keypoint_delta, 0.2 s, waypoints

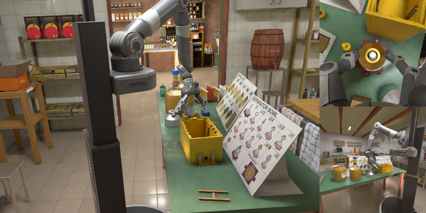R 184 510 1361, 16 83 -54, -95 -1 -30, 63, tips 0 -44 176, 30 123 158, 0 42 178, -30 124 158. Base. Camera 629, -1 32 95, 100 4 0

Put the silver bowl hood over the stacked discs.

R499491503504499500496499498i500501499m500500500r500501499 B500500500
